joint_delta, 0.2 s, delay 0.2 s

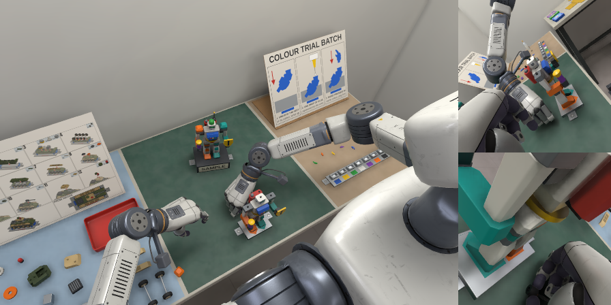R joints 61 20 -103 76 107 -44 -72, 434 13 -5, -1 -1 -100, -38 92 0, 1, tips 18 34 106, 18 58 107, 6 43 73, -10 40 66, -22 39 59. L joints 7 61 -25 115 102 -59 -65, 383 203 153, 2 -26 -97, -9 96 -26, 25, tips 14 -19 124, 15 -75 125, 6 -43 74, -10 -40 66, -21 -39 59. Torso joints 804. Base. Camera 40 340 960, 51 -34 -79, -50 -87 5

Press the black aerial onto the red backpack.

R499500500498500500499499t501508497i501493497m500500496r500500496l501501496 L501500500500500500500499t500500500i500500500m500500500r500500500l500500500 B500500500
